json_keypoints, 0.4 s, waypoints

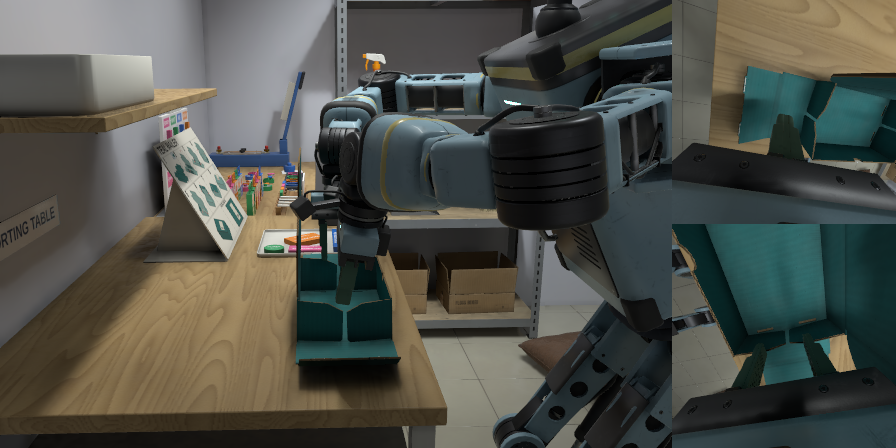R 452 -124 80, 0 1 -100, 100 3 0, 52. L 454 192 113, 18 -17 -97, 1 -99 17, 0. Base. Camera 476 1060 439, -1 -97 -25, -100 1 -1
{"right": {"points": [452.7, -124.3, 200.0, 416.6, -124.7, 80.1, 488.3, -122.5, 80.0]}, "left": {"points": [433.0, 211.7, 229.3, 454.6, 181.7, 114.7, 454.4, 201.4, 111.3]}, "base": [0.0, 0.0, 0.000]}

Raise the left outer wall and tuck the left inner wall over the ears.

{"right": {"points": [452.3, -123.9, 192.2, 417.0, -123.9, 72.1, 488.4, -121.8, 72.4]}, "left": {"points": [444.7, 329.6, 179.9, 448.0, 275.4, 72.4, 447.4, 294.0, 64.9]}, "base": [0.0, -0.2, 0.000]}
